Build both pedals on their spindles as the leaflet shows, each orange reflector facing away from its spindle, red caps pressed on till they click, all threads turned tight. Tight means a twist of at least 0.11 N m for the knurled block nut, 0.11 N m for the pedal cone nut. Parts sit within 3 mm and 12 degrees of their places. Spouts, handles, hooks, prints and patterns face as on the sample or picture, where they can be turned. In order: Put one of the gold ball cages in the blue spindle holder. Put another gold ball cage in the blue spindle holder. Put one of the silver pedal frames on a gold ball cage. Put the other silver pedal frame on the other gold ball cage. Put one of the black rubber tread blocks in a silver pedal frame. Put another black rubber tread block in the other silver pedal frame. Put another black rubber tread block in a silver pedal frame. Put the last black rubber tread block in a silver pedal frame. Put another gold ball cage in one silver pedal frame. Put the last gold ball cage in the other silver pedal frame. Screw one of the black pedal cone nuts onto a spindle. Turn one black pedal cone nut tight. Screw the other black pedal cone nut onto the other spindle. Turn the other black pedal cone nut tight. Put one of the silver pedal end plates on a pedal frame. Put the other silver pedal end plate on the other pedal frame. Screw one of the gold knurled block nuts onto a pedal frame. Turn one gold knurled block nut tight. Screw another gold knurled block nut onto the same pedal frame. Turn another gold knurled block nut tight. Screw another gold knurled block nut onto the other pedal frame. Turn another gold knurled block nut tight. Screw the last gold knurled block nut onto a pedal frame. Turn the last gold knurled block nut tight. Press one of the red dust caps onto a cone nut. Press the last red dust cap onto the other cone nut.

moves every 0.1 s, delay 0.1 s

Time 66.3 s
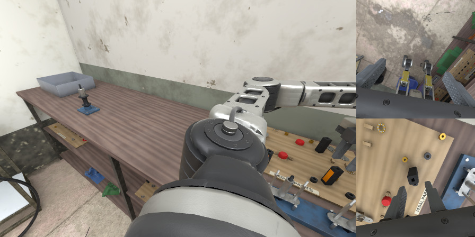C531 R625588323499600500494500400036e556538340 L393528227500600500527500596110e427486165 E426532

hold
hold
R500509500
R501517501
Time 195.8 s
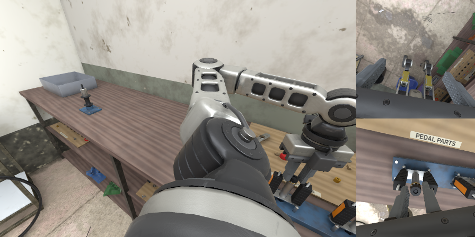C531 R578585311500600500600500500026e521526356 L393527229500600500527500596110e428484167 E426532

R500500500500469500500
R500500500500489500500
hold
R500500500500501500485
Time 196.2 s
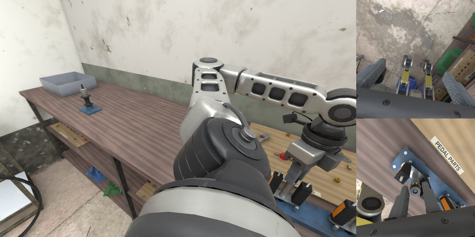C531 R578585311500600500592500538026e521526356 L393527229500600500527500596110e428484167 E426532

hold
hold
hold
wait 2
R501500500500521500500
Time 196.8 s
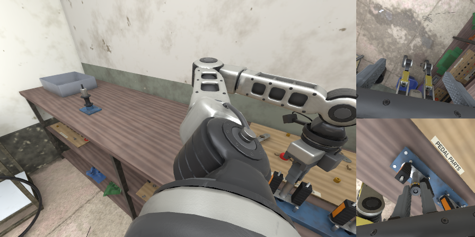C531 R578585311500600500593500537018e521526356 L393527229500600500527500596110e428484167 E426532

R501500500500543500500
R501500500500551500500
R500500500500552500500
R500500500500552500500
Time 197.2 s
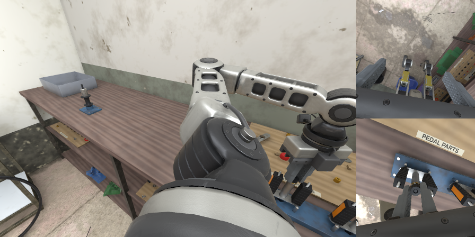C531 R578585311500600500599500487018e521526356 L394527229500600500527500596110e428484167 E426532

R500500500500551500500
R500500500500551500500
R500500500500552500500
R500500500500552500500
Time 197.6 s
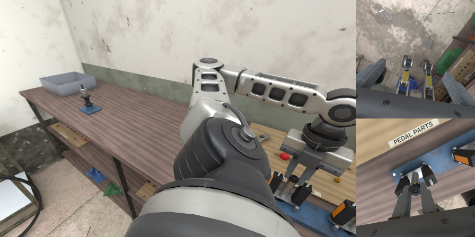C531 R578585311500600500552500415018e521527356 L393527229500600500527500596110e428484167 E426532

R500500501500551500500
R500500501500551500500
R500500501500552500500
R500500501501552500500
